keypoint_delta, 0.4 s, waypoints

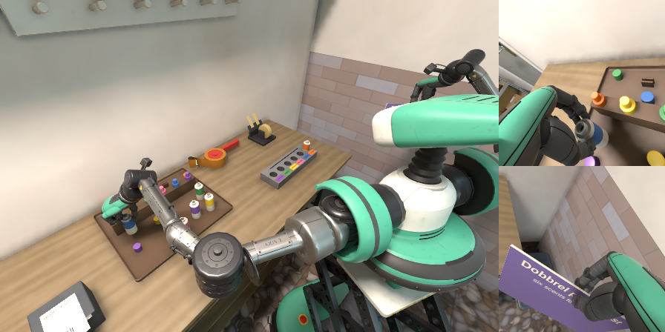R 681 374 855, 0 100 0, -1 0 100, 0, tips 16 39 124, 24 52 126, 6 53 125, -10 43 56, -22 42 51. L -397 604 459, -3 100 4, 100 2 8, 27, tips 15 -23 124, 24 -65 126, 6 -65 125, -10 -40 59, -21 -40 53. Base. Camera 717, 1 63 77, 100 -2 0

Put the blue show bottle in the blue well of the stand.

R500500500t503519492i497489496m499492496r500499500l500500500 L562435544484500497515500506t501486497i499508498m499506498r500499498l500499498 B500500500
